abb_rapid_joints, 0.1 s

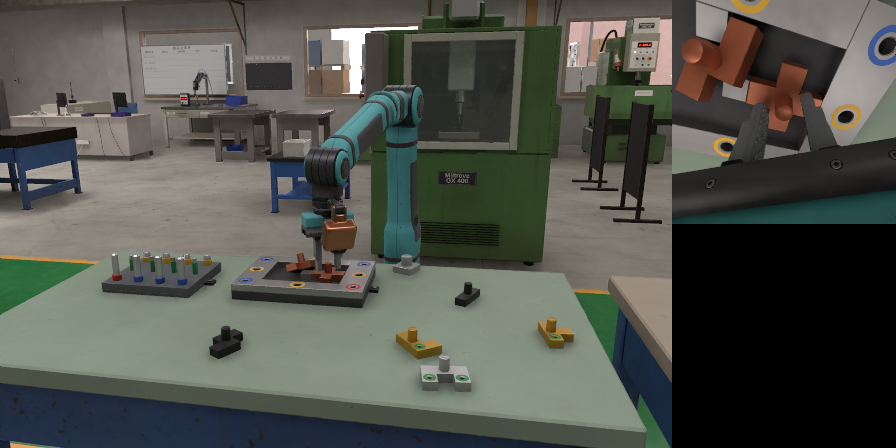R joints 2 -2 107 0 75 -41, 629 -20 909, 0 0 -100, -63 77 0, 34. Camera 1772 459 1331, -90 -36 -26, -37 93 -1
MoveAbsJ [1.9,-1.9,107.2,-0.3,74.6,-41.2], vmax, fine, tool0;
g_MoveTo 33.6;

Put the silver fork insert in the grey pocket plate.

MoveAbsJ [-0.2,-0.3,103.9,-0.3,76.2,-39.1], vmax, fine, tool0;
